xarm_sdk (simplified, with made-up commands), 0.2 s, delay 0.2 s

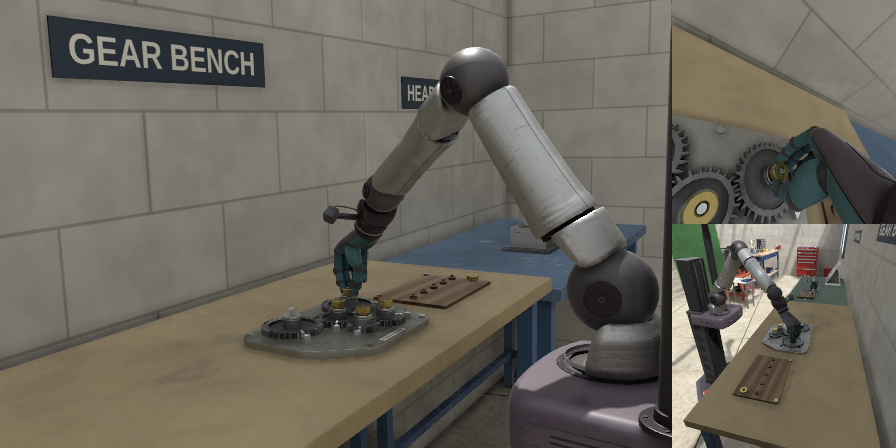R 630 -168 912, 0 0 -100, 92 -40 0, 19, tips 14 29 124, 21 65 125, 4 61 125, -12 58 122, -28 59 109. Base. Camera -191 924 1241, 61 -78 -14, -79 -61 -3
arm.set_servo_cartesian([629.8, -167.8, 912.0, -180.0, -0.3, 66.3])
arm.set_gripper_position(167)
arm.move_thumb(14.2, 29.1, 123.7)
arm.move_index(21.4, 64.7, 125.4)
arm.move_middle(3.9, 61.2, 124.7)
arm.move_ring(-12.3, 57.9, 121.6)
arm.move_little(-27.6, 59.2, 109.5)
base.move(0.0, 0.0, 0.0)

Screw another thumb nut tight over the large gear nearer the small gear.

arm.set_servo_cartesian([629.7, -167.5, 912.5, -180.4, -0.1, 51.8])
arm.set_gripper_position(30)
arm.move_thumb(18.7, 54.6, 114.7)
arm.move_index(20.4, 47.7, 119.9)
arm.move_middle(4.1, 54.1, 121.9)
arm.move_ring(-12.3, 57.8, 121.6)
arm.move_little(-27.5, 59.4, 109.5)
